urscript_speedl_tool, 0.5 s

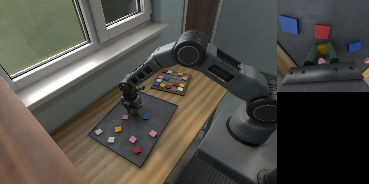R -92 663 586, 0 100 -1, 89 -1 -46, 29. Base. Camera 689, -6 67 74, 100 9 0

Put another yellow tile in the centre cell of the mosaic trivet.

speedl(in_tool([0.047, 0.016, -0.084, 0.00, 0.00, -0.36]), a=5)
rq_move(189)
set_base([0.000, 0.000, 0.000])
